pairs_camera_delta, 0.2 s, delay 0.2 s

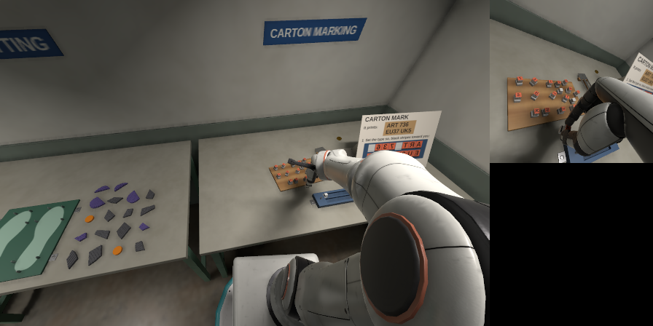R 287 81 769, 0 67 75, 44 -67 60, 1, tips 21 49 176, 23 79 178, 9 64 89, -15 61 79, -31 59 72. Base. Camera 729, 0 -67 -74

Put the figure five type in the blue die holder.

position x=+31 y=+11 z=-11 rotation rx=-0.6 ry=+11.3 rz=+11.1 grip=-1 thumb thumb_x=+1 thumb_y=+9 thumb_z=-3 index index_x=+1 index_y=-10 index_z=-3 middle middle_x=+0 middle_y=+0 middle_z=+0 ring ring_x=+0 ring_y=+1 ring_z=+0 little little_x=+1 little_y=+0 little_z=+0
